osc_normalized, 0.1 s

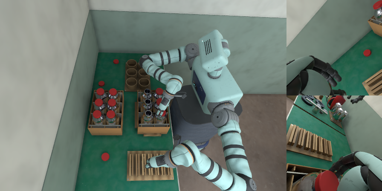R 373 85 211, 1 -1 -100, 74 67 0, 40, tips 12 10 104, 20 63 105, 4 63 105. L 502 376 312, 0 1 -100, -100 0 0, 16, tips 12 -26 105, 20 -54 105, 5 -54 106. Base. Camera 622 491 1086, -16 -52 -84, -98 20 6

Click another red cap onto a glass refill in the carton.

[0.000, 0.001, -0.012, 0.000, 0.000, 0.000, 0.38, 0.000, 0.000, 0.000, 0.000, 0.000, 0.000, 0.000, 0.000, 0.000, 0.000, 0.000, 0.000, 0.000, 0.000, 0.000, 0.62, 0.000, 0.000, 0.000, 0.000, 0.000, 0.000, 0.000, 0.000, 0.000, 0.000, 0.000, 0.000]
